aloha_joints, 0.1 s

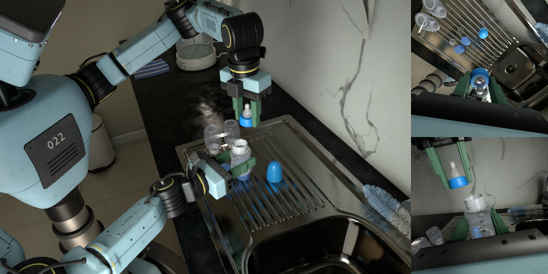R joints 76 10 -96 95 -29 -26 107, 484 204 1017, 49 87 0, 87 -49 0, 45. L joints 123 43 -111 89 113 -93 114, 478 258 1096, 1 0 -100, 95 -31 1, 41. Torso joints 245. Camera 744 -359 1536, -44 68 -58, 88 46 -12
[2.151, 0.748, -1.931, 1.553, 1.978, -1.626, 1.994, 0.37, 1.335, 0.182, -1.683, 1.652, -0.508, -0.459, 1.861, 0.41, 0.245]

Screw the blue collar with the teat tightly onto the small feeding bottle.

[2.150, 0.667, -1.910, 1.531, 2.008, -1.622, 1.998, 0.29, 1.337, 0.182, -1.683, 1.653, -0.506, -0.459, 1.861, 0.32, 0.244]
